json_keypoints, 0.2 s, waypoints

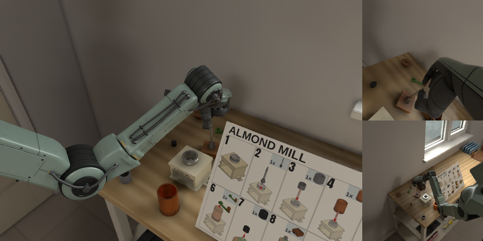R 696 -278 136, 6 2 -100, 99 13 7, 9, tips 22 36 128, 24 76 131, 8 52 90, -13 48 80. Camera 24 -589 727, 66 42 -62, 49 -87 -6
{"arm": {"points": [688.0, -281.1, 256.1, 681.4, -280.0, 135.4, 710.1, -276.3, 137.3], "thumb": [22.2, 35.9, 128.4], "index": [23.5, 75.8, 130.6], "middle": [7.9, 52.3, 89.8], "ring": [-13.5, 48.3, 80.0]}}

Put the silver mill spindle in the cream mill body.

{"arm": {"points": [692.4, -285.4, 237.9, 685.7, -284.5, 117.2, 714.4, -280.0, 119.2], "thumb": [22.2, 36.5, 128.2], "index": [23.4, 75.6, 130.6], "middle": [7.8, 52.2, 90.2], "ring": [-13.5, 48.3, 80.6]}}
